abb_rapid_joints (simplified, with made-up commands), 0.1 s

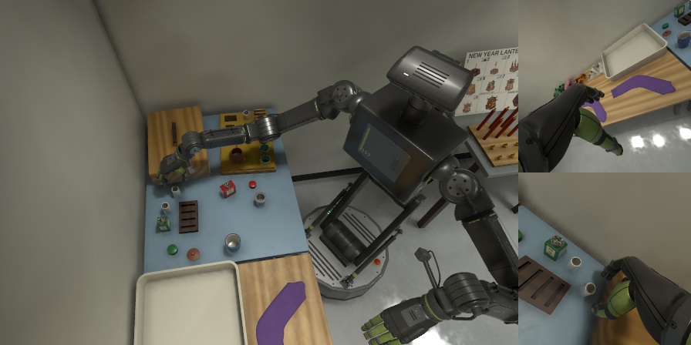R joints 43 32 -4 58 19 -67 13, 620 -500 112, 0 1 -100, 89 -45 0, 57, tips 15 11 124, 24 82 125, 7 83 125, -10 40 66, -22 39 60. L joints 47 69 -16 117 78 -91 18, 436 338 343, -1 1 -100, -96 29 1, 96, tips 15 12 123, 21 -106 124, 4 -106 125, -13 -107 122, -28 -104 102. Torso joints 460. Base. Camera 773 257 1236, -33 -43 -84, -80 60 0
T_ROB_R: MoveAbsJ [43.4,32.5,-3.7,57.8,18.9,-67.2,13.1], v10, fine, tool0;
T_ROB_R: g_MoveTo 57.1;
T_ROB_R: Set_thumb [15.5,10.5,124.3];
T_ROB_R: Set_index [23.8,82.4,125.3];
T_ROB_R: Set_middle [6.7,82.8,124.8];
T_ROB_R: Set_ring [-10.0,40.0,66.2];
T_ROB_R: Set_little [-21.6,38.9,59.7];
T_ROB_L: MoveAbsJ [46.6,69.0,-15.8,116.9,77.9,-90.9,17.5], v10, fine, tool0;
T_ROB_L: g_MoveTo 96.0;
T_ROB_L: Set_thumb [15.0,12.0,123.1];
T_ROB_L: Set_index [21.1,-105.6,124.2];
T_ROB_L: Set_middle [4.0,-106.2,125.3];
T_ROB_L: Set_ring [-12.5,-106.9,121.5];
T_ROB_L: Set_little [-28.1,-104.4,102.2];
Set_torso [460.5];
Set_base [0.0,0.0,0.0];

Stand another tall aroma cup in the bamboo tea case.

T_ROB_R: MoveAbsJ [45.3,30.5,-4.8,50.7,17.4,-61.4,12.6], v300, fine, tool0;
T_ROB_R: Set_thumb [15.5,9.8,124.3];
T_ROB_R: Set_index [23.8,83.0,125.3];
T_ROB_R: Set_middle [6.6,83.4,124.8];
T_ROB_R: Set_ring [-10.0,40.1,65.6];
T_ROB_R: Set_little [-21.4,38.8,59.8];
T_ROB_L: MoveAbsJ [46.5,69.1,-15.7,117.1,78.0,-90.9,17.6], v10, fine, tool0;
